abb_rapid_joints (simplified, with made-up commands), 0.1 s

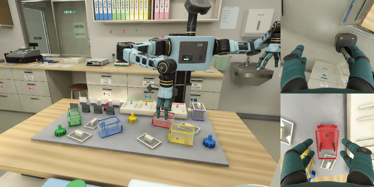R joints 86 61 -95 101 87 -82 -112, 476 -292 933, 0 0 -100, -88 48 0, 71, tips 19 -44 131, 19 44 131, -19 44 131, -19 -44 131. L joints 116 103 -88 125 -78 115 -65, 301 420 1110, 0 0 -100, 0 -100 0, 112, tips 19 66 131, 19 -66 131, -19 -66 131, -19 66 131. Torso joints 720. Base. Camera 1158 -514 1281, -93 14 -34, 15 99 0
T_ROB_R: MoveAbsJ [86.4,61.5,-95.0,101.1,86.6,-82.4,-111.5], v10, fine, tool0;
T_ROB_R: g_MoveTo 71.0;
T_ROB_R: Set_thumb [18.6,-43.7,131.5];
T_ROB_R: Set_index [18.6,43.5,131.2];
T_ROB_R: Set_middle [-18.6,43.5,131.2];
T_ROB_R: Set_ring [-18.6,-43.5,131.2];
T_ROB_L: MoveAbsJ [115.7,102.6,-87.9,125.1,-78.2,115.4,-64.8], v10, fine, tool0;
T_ROB_L: g_MoveTo 111.7;
T_ROB_L: Set_thumb [18.6,66.1,131.0];
T_ROB_L: Set_index [18.6,-66.1,131.0];
T_ROB_L: Set_middle [-18.6,-66.1,131.0];
T_ROB_L: Set_ring [-18.6,66.1,131.0];
Set_torso [720.2];
Set_base [0.0,0.0,0.0];

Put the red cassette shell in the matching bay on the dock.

T_ROB_R: MoveAbsJ [84.9,61.2,-95.5,100.6,85.6,-80.7,-111.6], v80, fine, tool0;
T_ROB_R: g_MoveTo 63.1;
T_ROB_R: Set_thumb [18.6,-40.1,131.5];
T_ROB_R: Set_index [18.6,38.9,131.2];
T_ROB_R: Set_middle [-18.6,38.9,131.2];
T_ROB_R: Set_ring [-18.6,-38.9,131.2];
Set_base [-0.2,-0.1,0.0];
